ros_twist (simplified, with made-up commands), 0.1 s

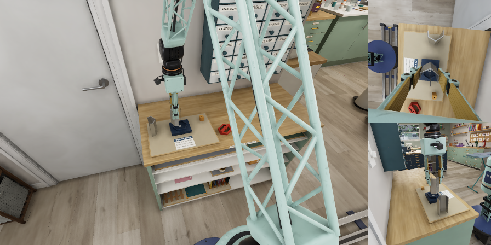R 742 69 162, -1 0 -100, 100 -5 -1, 57. Camera 58 190 793, 67 -17 -72, -25 -97 0

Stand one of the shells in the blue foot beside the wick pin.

twist: {linear: {x: 0.006, y: -0.019, z: -0.066}, angular: {x: 0.02, y: 0.00, z: 0.16}}
gripper: {position: 0.048}
